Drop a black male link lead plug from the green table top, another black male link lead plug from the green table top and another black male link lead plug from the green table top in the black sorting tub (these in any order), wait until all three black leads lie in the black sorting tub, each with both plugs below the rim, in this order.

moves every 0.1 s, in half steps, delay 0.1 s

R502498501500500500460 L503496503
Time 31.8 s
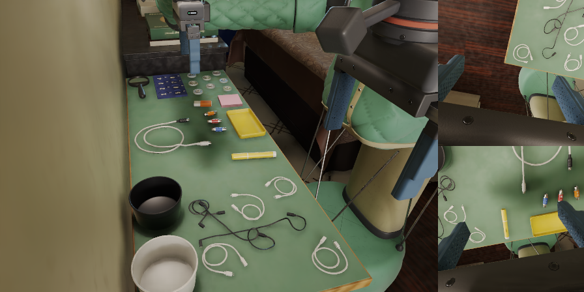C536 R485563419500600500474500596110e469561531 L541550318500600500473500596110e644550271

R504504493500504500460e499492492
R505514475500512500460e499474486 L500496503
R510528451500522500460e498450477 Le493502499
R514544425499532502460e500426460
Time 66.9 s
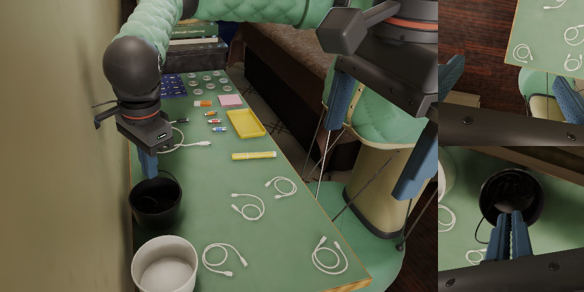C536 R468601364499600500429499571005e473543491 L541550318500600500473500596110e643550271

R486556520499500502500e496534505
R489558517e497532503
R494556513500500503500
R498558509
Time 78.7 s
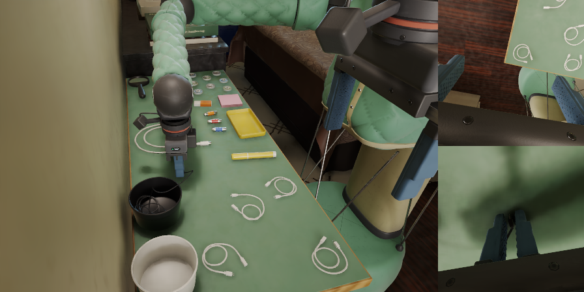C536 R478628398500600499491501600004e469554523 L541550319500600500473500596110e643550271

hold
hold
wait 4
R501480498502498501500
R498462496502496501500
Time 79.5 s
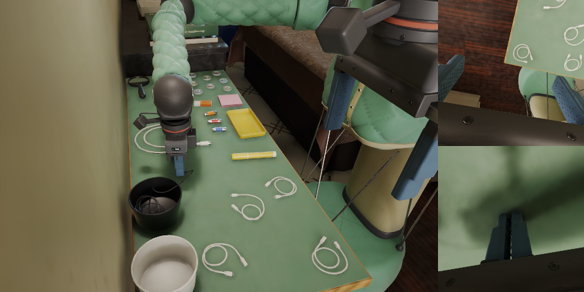C536 R478627398500600500491500600004e469554523 L541550318500600500473500596110e643550271

R496440492500494500500e500472487
R496432489500490500500e501466483
R496426483500486500500e502466476
R494430476500480500500
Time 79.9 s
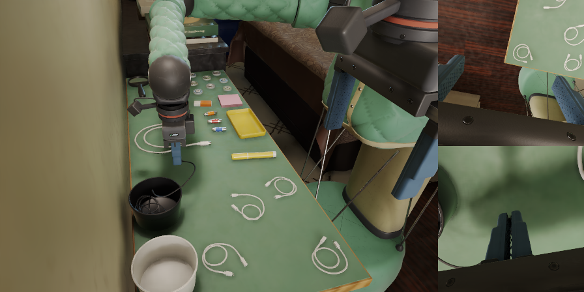C536 R477613395500600500483500599004e469546520 L542551319500600500473500596110e644550271

R487432466500474500500
R488442458500468500500
R485446450500462500500
R483456446499460502500
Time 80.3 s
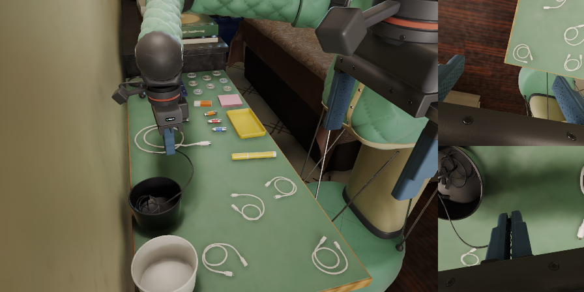C536 R474601385500600500461500592004e470541512 L541550318500600500473500596110e643550271

R481466442499460502500e508492428
R480476434499458502500e511496422
R480490431499460502500
R482502432500462500500
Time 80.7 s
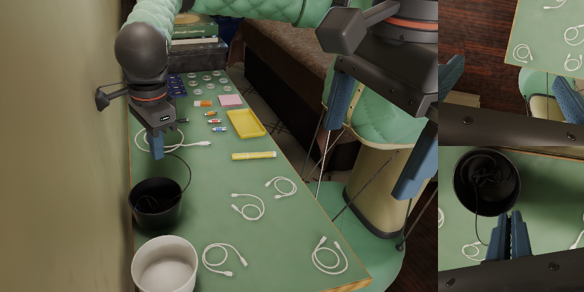C536 R469596371500600500435500576004e472539498 L541550318500600500473500596110e643550271

R484506445500470500500
R488502461499478502500
R494498482499488502500
R500496494499496502500
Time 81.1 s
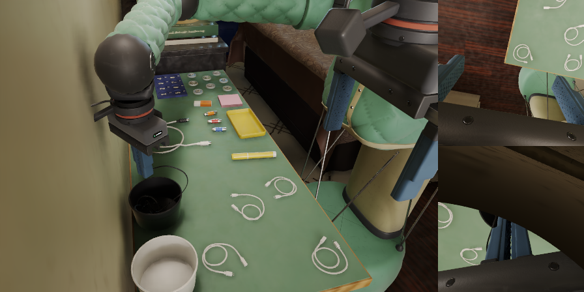C536 R467597362500600500423500564004e474541490 L541550318500600500474500596110e643550271

hold
hold
R500502506499516502500
R499508507496534502500e500504497
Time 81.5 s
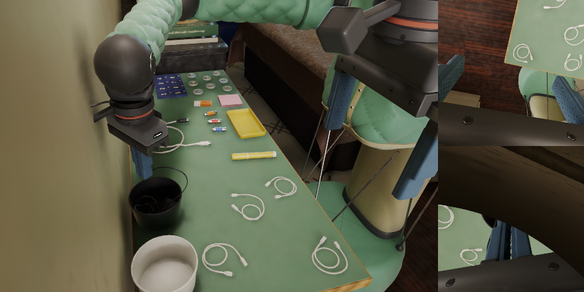C536 R467597362500600500424500565004e474541489 L541550318500600500473500596110e643550271

R497514510494552500500
R495516512493566502500
R496518515493572505500
R494520516493576505500e498506506
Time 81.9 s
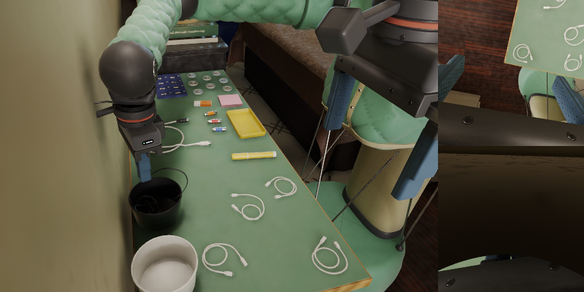C536 R465602364496600496462502593004e473542493 L541550319500600500473500596110e643550271

R493520515493574505500
R494520513494572508500
R496524515494572508500
R496526515494568508500e500512494
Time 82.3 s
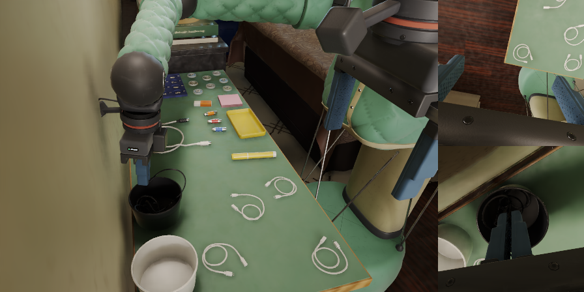C536 R464607367489599495517506598004e472542496 L541550318500600500473500596110e643550271

R498526514493556505500e500512494
R501528511493542505500
R502538510495530503500
R501548508496522502500
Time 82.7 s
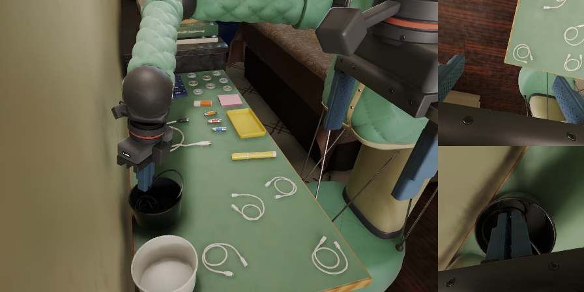C536 R463613369485599496546511588004e472543497 L541550318500600500473500596110e643550271

R500550506497514503500
R500540503e501526490
R503524503e502516486 Le494500500
hold
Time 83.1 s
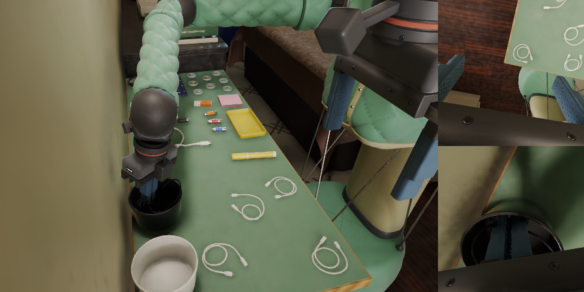C536 R463623369483598496553513584004e471549497 L541550318500600500473500596110e644549271

hold
hold
hold
hold
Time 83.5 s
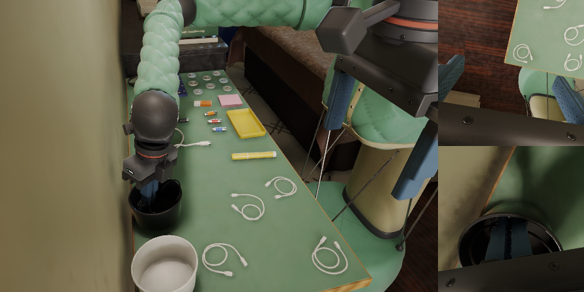C536 R463624369483598496553513584004e471549497 L541550318500600500473500596110e643550271

hold
R500496500501486498500
R498494499504470498500
R498494499508452499500
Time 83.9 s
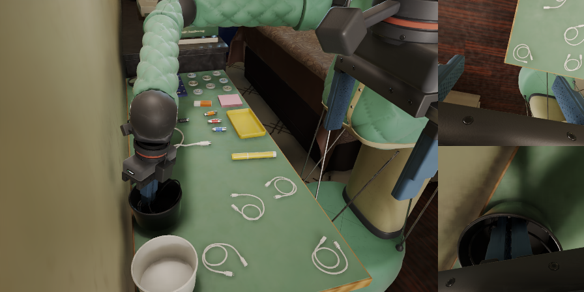C536 R463624369484599495547512588004e471549497 L541550318500600500473500596110e643550271

R497492497510436501500e503504484
R497492497511428499500e503500487
R498492499510430501500e503502484
R500496500509436502500e503504484
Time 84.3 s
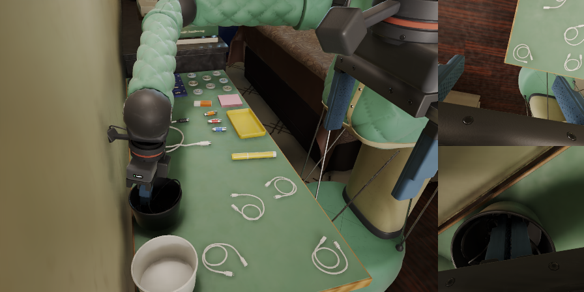C536 R462622368486599496496504600004e472548496 L541550318500600500473500596110e644550271

R500496500509446502500
R500494500507452501500
R503496500506452502500
R502498501509444505500e503500487
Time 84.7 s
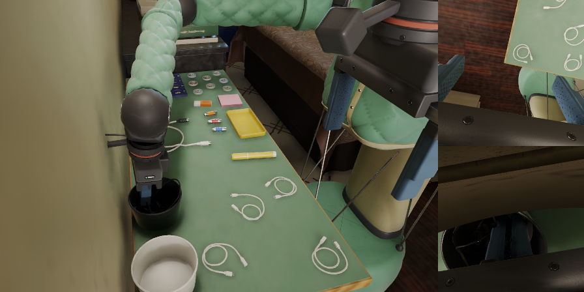C536 R462622368487599496459498591004e472548496 L541550318500600500473500596110e643550271

R503496503510436506500
R504494501509442508500
R504498501506452508500e503496487
R503498503505452507500
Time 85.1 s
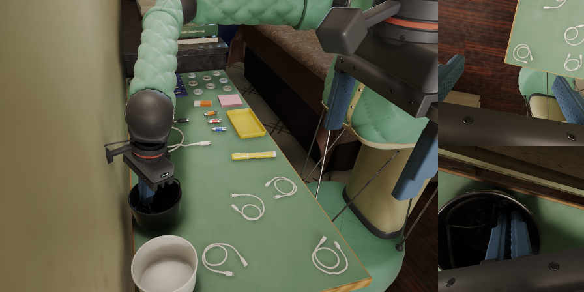C536 R463623368483598496425490566004e472545495 L541550318500600500473500596110e643550271

R503498505506450505500
R506500505509440502500
R506502505510432501500e500510497
R506502508511428496500e500510497
